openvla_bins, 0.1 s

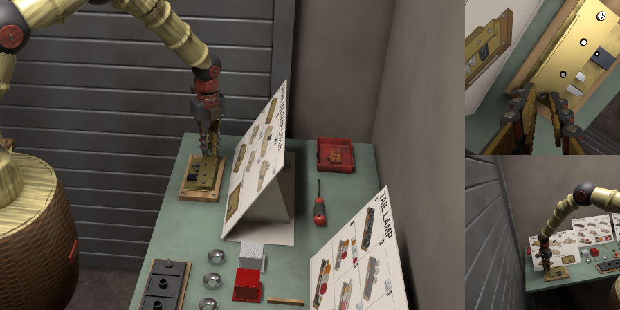R -71 -20 1712, 0 80 60, -85 31 -42, 16. Base. Camera 1078, 0 -80 -59

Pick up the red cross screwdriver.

128 114 118 128 128 128 31 128 128 128
